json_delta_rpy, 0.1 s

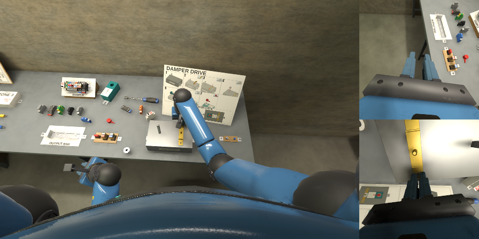R 510 -32 101, 0 0 -100, 2 100 0, 9. L 259 377 204, 26 72 -64, 94 -34 0, 22. Base. Camera 95 -2 881, 49 -2 -87, -4 -100 0

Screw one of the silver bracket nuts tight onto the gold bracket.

{"right": {"position": {"x": -0.8, "y": -1.9, "z": 1.0}, "rotation": {"roll": 0.0, "pitch": 0.0, "yaw": -13.2}, "grip": 0.00}}
